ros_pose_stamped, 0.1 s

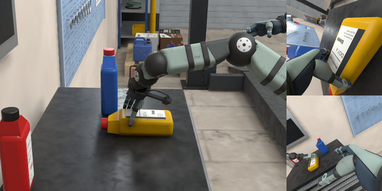R 491 -69 257, -18 94 -29, 98 15 -12, 81, tips 13 -10 103, 18 89 104, 3 90 105, -11 90 102. L 604 435 50, 23 26 -94, -70 71 2, 81, tips 17 9 103, 17 -99 97, 4 -98 99, -10 -98 97. Camera -295 1283 576, 66 -67 -34, -70 -71 2
right_pose: {position: {x: 0.4907, y: -0.0690, z: 0.2570}, orientation: {x: -0.550, y: -0.584, z: -0.353, w: 0.482}}
right_gripper: {position: 0.0806}
right_thumb: {thumb_x: 0.0125, thumb_y: -0.0103, thumb_z: 0.1033}
right_index: {index_x: 0.0178, index_y: 0.0890, index_z: 0.1043}
right_middle: {middle_x: 0.0033, middle_y: 0.0896, middle_z: 0.1053}
right_ring: {ring_x: -0.0106, ring_y: 0.0899, ring_z: 0.1022}
left_pose: {position: {x: 0.6036, y: 0.4349, z: 0.0503}, orientation: {x: -0.370, y: 0.912, z: 0.076, w: 0.159}}
left_gripper: {position: 0.0806}
left_thumb: {thumb_x: 0.0168, thumb_y: 0.0090, thumb_z: 0.1027}
left_index: {index_x: 0.0174, index_y: -0.0989, index_z: 0.0966}
left_middle: {middle_x: 0.0035, middle_y: -0.0978, middle_z: 0.0995}
left_ring: {ring_x: -0.0102, ring_y: -0.0977, ring_z: 0.0972}

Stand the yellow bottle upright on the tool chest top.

right_pose: {position: {x: 0.4894, y: -0.0707, z: 0.2576}, orientation: {x: -0.549, y: -0.584, z: -0.354, w: 0.482}}
left_pose: {position: {x: 0.6138, y: 0.4455, z: 0.0783}, orientation: {x: -0.359, y: 0.897, z: 0.102, w: 0.235}}
left_gripper: {position: 0.0795}
left_thumb: {thumb_x: 0.0131, thumb_y: -0.0258, thumb_z: 0.1037}
left_index: {index_x: 0.0173, index_y: -0.0797, index_z: 0.1027}
left_middle: {middle_x: 0.0033, middle_y: -0.0847, middle_z: 0.1014}
left_ring: {ring_x: -0.0103, ring_y: -0.0934, ring_z: 0.0988}
